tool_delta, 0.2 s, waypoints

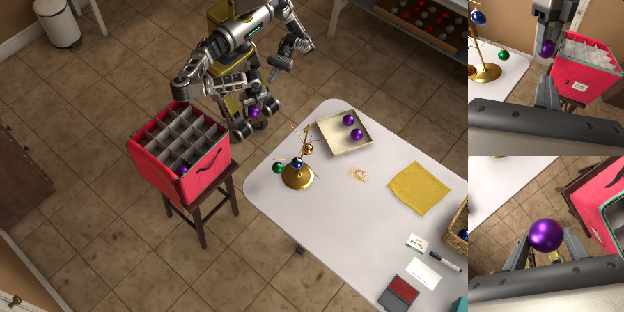R 39 1560 1116, 0 100 0, -90 0 -43, 59. L 121 1544 1266, -48 31 -82, -86 0 50, 0. Base. Camera 2569, -3 87 49, 100 3 0

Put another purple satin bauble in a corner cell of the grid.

R500500500500500500497 L500500500 B500500434
